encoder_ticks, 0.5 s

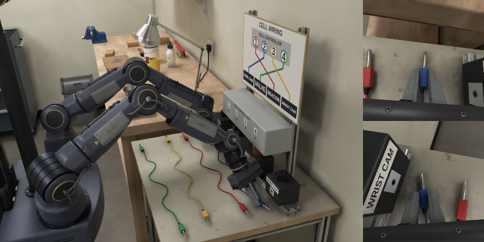R joints -28 74 -47 65 -10 37 90, 680 -228 21, 34 -45 -83, -91 -38 -17, 14. L joints -10 67 -17 59 -44 58 119, 655 287 21, 12 53 -84, 99 -2 14, 14. Torso joints 510. Base. Camera 225 -1081 801, 21 87 -45, 96 -26 -5
1726,2891,1515,2790,1932,2469,3077,14,1932,2812,1850,2718,1542,2711,3406,14,510,0,0,2048

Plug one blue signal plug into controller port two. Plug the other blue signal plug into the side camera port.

1677,2809,1521,2894,1906,2416,3018,0,1915,2747,1847,2821,1496,2637,3345,0,510,0,0,2048
